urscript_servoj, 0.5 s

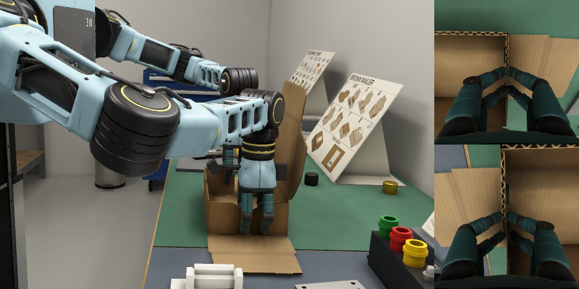R joints 64 22 -78 90 -115 91 147, 465 -49 21, 0 0 -100, -13 99 0, 4, tips 18 -13 128, 19 8 127, -19 11 128, -19 -9 127. L joints 65 50 -78 114 -109 89 161, 418 171 45, 1 0 -100, -15 99 0, 0, tips 19 6 130, 19 -6 130, -19 -5 130, -19 7 131. Torso joints 732. Base. Camera 458 -860 357, -8 97 -22, 99 9 4
servoj([1.1100, 0.3867, -1.3566, 1.5681, -1.9985, 1.5907, 2.5660]) # right
rq_move(246) # right
set_thumb([0.018, -0.013, 0.128]) # right
set_index([0.019, 0.008, 0.127]) # right
set_middle([-0.019, 0.011, 0.128]) # right
set_ring([-0.019, -0.009, 0.127]) # right
servoj([1.1268, 0.8751, -1.3683, 1.9964, -1.8959, 1.5511, 2.8176]) # left
rq_move(255) # left
set_thumb([0.019, 0.006, 0.130]) # left
set_index([0.019, -0.006, 0.130]) # left
set_middle([-0.019, -0.005, 0.130]) # left
set_ring([-0.019, 0.007, 0.131]) # left
set_torso([0.732])
set_base([0.000, 0.000, 0.0000])

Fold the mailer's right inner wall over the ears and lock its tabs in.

servoj([1.2035, 0.3848, -1.2830, 1.6336, -1.9075, 1.7235, 2.6101]) # right
rq_move(138) # right
set_thumb([0.018, -0.034, 0.131]) # right
set_index([0.019, 0.034, 0.131]) # right
set_middle([-0.019, 0.033, 0.131]) # right
set_ring([-0.019, -0.033, 0.131]) # right
servoj([1.1221, 0.8766, -1.3711, 1.9964, -1.8982, 1.5469, 2.8176]) # left
rq_move(254) # left
set_thumb([0.019, -0.012, 0.119]) # left
set_index([0.019, 0.023, 0.110]) # left
set_middle([-0.019, 0.025, 0.109]) # left
set_ring([-0.019, -0.024, 0.110]) # left
set_base([0.000, 0.000, -0.0002])
